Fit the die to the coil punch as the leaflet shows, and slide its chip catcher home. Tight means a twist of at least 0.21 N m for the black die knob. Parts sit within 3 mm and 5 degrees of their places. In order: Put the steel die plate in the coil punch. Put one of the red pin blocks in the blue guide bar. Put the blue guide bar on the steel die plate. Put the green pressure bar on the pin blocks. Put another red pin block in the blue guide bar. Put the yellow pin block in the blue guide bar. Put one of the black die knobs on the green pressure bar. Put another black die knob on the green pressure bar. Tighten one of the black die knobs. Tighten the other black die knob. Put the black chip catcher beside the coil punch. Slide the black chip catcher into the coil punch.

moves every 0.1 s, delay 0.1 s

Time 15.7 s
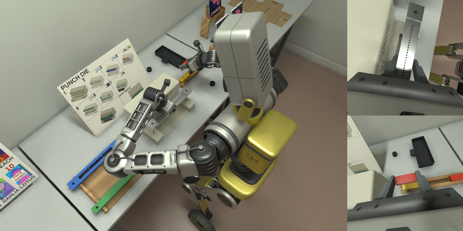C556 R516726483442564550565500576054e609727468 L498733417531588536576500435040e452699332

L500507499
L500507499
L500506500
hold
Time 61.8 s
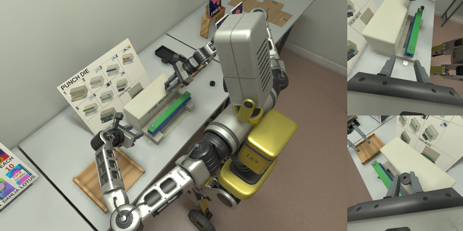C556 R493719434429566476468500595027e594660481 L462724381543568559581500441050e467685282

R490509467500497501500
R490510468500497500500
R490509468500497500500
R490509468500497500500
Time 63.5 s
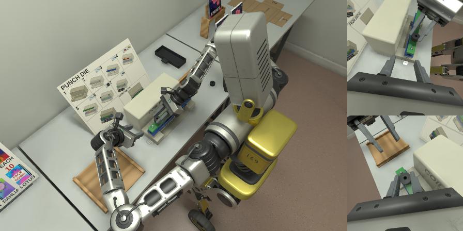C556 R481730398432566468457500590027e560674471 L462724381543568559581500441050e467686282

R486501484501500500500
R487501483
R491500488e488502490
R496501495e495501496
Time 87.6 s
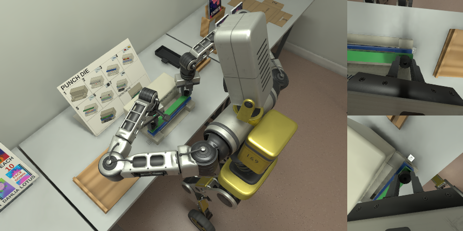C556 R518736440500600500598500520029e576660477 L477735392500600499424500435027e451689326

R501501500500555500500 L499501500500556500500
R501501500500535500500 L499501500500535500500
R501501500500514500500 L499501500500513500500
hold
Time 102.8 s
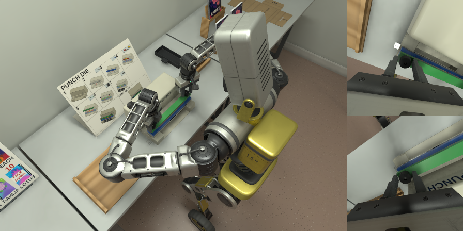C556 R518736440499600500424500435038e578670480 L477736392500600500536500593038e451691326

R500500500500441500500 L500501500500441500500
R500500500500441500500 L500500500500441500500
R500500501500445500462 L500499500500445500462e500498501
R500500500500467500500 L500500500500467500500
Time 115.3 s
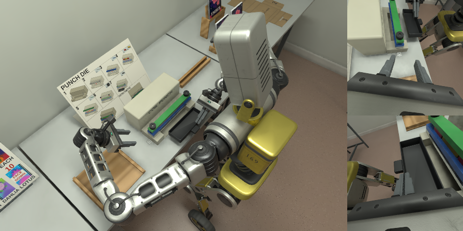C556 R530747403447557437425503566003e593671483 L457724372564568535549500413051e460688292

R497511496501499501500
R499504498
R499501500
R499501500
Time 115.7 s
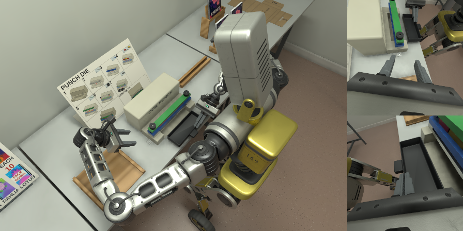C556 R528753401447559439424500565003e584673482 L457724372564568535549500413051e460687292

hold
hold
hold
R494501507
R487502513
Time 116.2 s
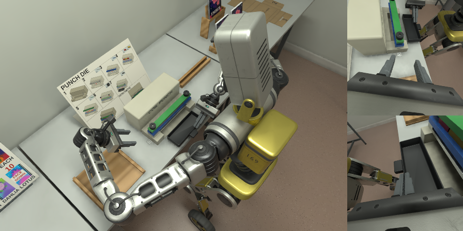C556 R528753401447559439424500565003e584673482 L457724372564568535549500413051e460687292

R482501516501500501500
R480501516502501502500
R484503513504501505500
R489504509505500508500
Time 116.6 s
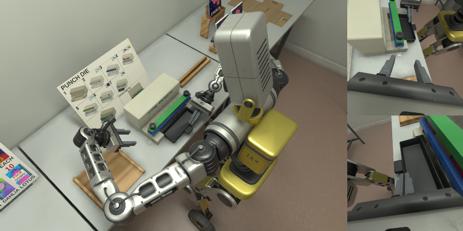C556 R521754407447559440424498565003e587676483 L457724372564568535549500413051e460687292

R494503505504500506500
R498501502502500502515
hold
hold
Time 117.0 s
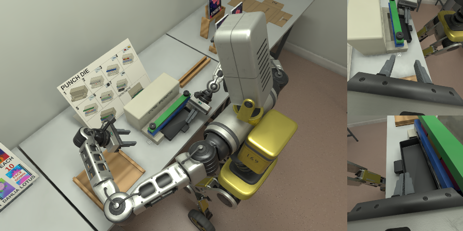C556 R518755410442558443425489565003e586676483 L457724372564568535549500413051e460687292

hold
hold
hold
hold
hold
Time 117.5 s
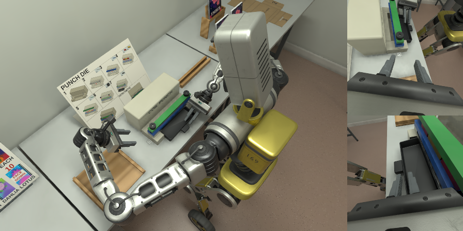C556 R519755410442559443425489565018e586676483 L457724372564568535549500413051e460687292

R500496500
R500491500
R500486500
R500483497500501499492
R502489482498504496500
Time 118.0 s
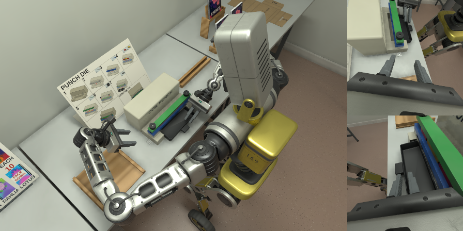C556 R519752410442559443425489565018e587673482 L457724372564568535549500413051e460687292

R503498468498509493488
R504508464499511492500
R504514468500511493500
R503519481500507495500e469518485
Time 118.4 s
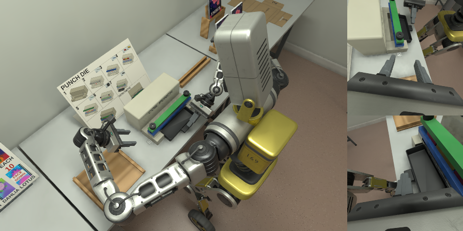C556 R519750399442562448432497573000e568664474 L457724372564568535549500413051e460687292

R499520495500503498500e492526500
R491511507e509519509
R485500513e515505510
R483495516
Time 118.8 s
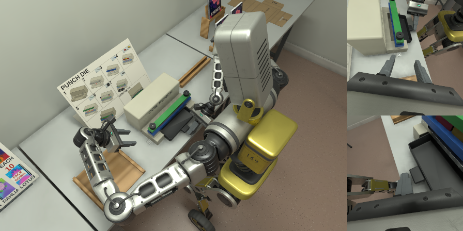C556 R519757395441565452437500577000e562671472 L457724372564568535549500413051e460687292

R483495516
R486497513
R490499508
R495500504
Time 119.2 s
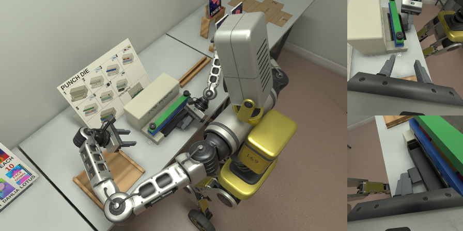C556 R512756402441565452436500577000e566669474 L457724372564568535549500413051e460687292

hold
hold
R503500498
R508498496500501501510
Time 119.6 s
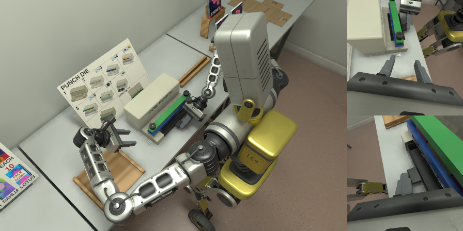C556 R511756402441565451436500577000e567669475 L457724372564568535549500413051e460687292

R514490501500500500507
R517479510500499499513
R521468518499496498500
R524464520498494498508
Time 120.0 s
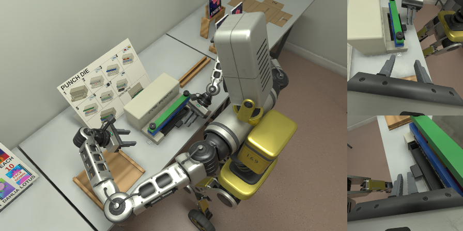C556 R517749404442565451436500576013e571665476 L457724372564568535549500413051e460687292

R518473516498495498500
R510485509
R505492506
R504493506500499499500
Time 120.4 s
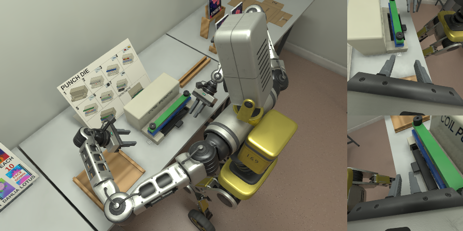C556 R524739410446565446432503573021e589655478 L457724372564568535549500413051e461687292

R504493507499499500500
R504491505498499500500
R504491505499499500500
R504493507501499499500e516500501
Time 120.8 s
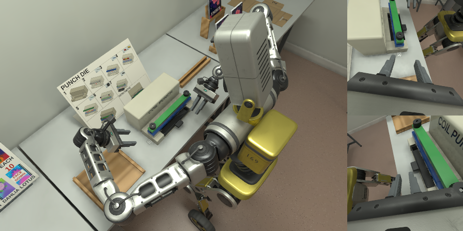C556 R525736412447564445431504572021e596654479 L457724372564568535549500413051e460687292

R505495508501499499500e518503502
R505494510501499499509
R505488521501500500500
R505481536503502501509e555516501
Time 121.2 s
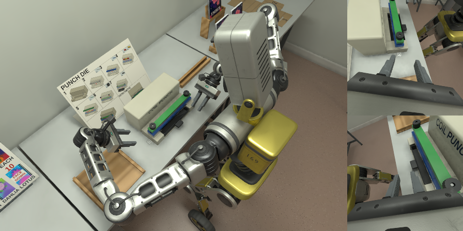C556 R528733416449565444429505571030e603654479 L457724372564568535549500413051e460687292

R503481549504502501500e558528500
R498488554504502501508e541532499
R494493555502500500500e523531500
R493495554501499499504e510525502 Le500497499
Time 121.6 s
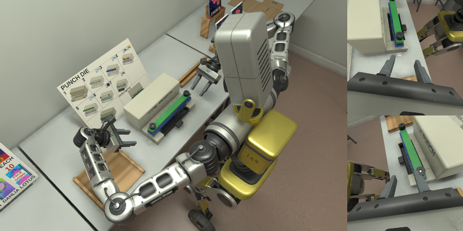C556 R529726434446567449432500573047e624665479 L457724372564568535549500413051e460688292

R495496547501499499500e502515502
R496497536501499500500
R497498521
R498499508
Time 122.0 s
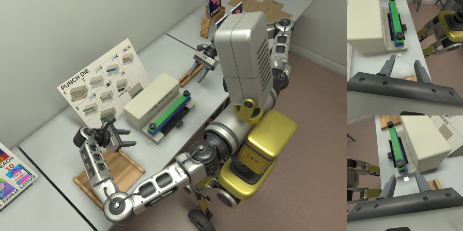C556 R527724456447568449430499572051e627672479 L457724372564568535549500413051e460687292

hold
hold
hold
hold
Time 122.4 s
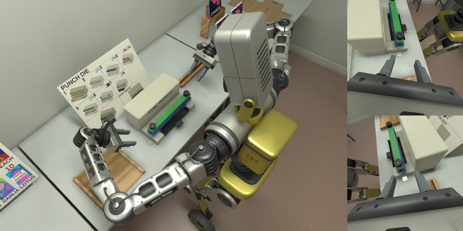C556 R527724456447568449430499572051e626672479 L457724372564568535549500413051e460687292

hold
hold
hold
hold
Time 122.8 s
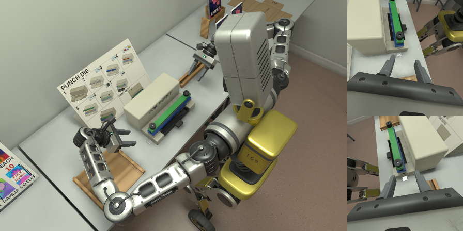C556 R527724456447568449430499572051e626672479 L457724372564568535549500413051e460687292

done
